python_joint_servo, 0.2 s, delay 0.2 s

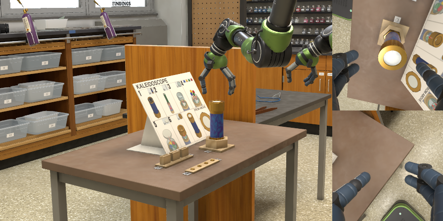R joints 48 -18 123 50 -78 77, 407 -429 243, 46 -29 -84, -69 -71 -12, 53, tips 0 -36 145, 12 34 146, -12 34 146. L joints -36 23 82 -26 -77 -129, 569 -88 232, -2 -9 -100, 97 24 -4, 89, tips 0 54 145, 12 -53 147, -12 -52 147. Torso joints 818. Base. Camera -581 1553 540, 64 -74 -19, -76 -65 -2
right.servo_j([0.837, -0.322, 2.150, 0.866, -1.364, 1.347])
right.gripper.move(0.053)
right.move_thumb(0.000, -0.036, 0.145)
right.move_index(0.012, 0.034, 0.146)
right.move_middle(-0.012, 0.034, 0.146)
left.servo_j([-0.624, 0.397, 1.430, -0.453, -1.341, -2.244])
left.gripper.move(0.089)
left.move_thumb(0.000, 0.054, 0.145)
left.move_index(0.012, -0.053, 0.147)
left.move_middle(-0.012, -0.052, 0.147)
torso.move(0.818)
base.move(0.000, 0.000, 0.000)

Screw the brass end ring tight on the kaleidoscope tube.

right.servo_j([0.835, -0.320, 2.147, 0.865, -1.362, 1.348])
right.move_middle(-0.012, 0.035, 0.146)
left.servo_j([-0.712, -0.063, 1.919, -0.724, -1.111, -1.868])
left.move_index(0.012, -0.052, 0.147)
